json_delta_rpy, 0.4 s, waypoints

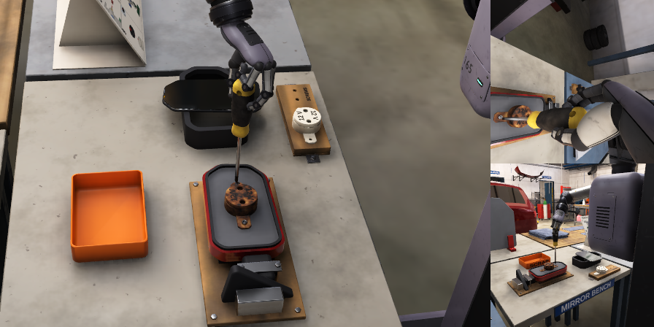R 453 -73 239, 23 20 -95, -66 75 0, 26, tips 13 18 104, 20 56 105, 5 57 105, -8 36 46. Base. Camera 665 871 969, -17 -73 -67, -98 18 6

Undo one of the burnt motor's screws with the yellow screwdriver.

{"arm": {"position": {"x": -0.7, "y": 2.6, "z": 1.2}, "rotation": {"roll": 0.9, "pitch": -0.1, "yaw": -8.7}, "grip": 0.13, "thumb": {"thumb_x": 2.0, "thumb_y": 26.9, "thumb_z": -8.9}, "index": {"index_x": -2.2, "index_y": -14.0, "index_z": -4.4}, "middle": {"middle_x": -0.9, "middle_y": -12.4, "middle_z": -5.1}, "ring": {"ring_x": 0.0, "ring_y": 0.0, "ring_z": -0.1}}}
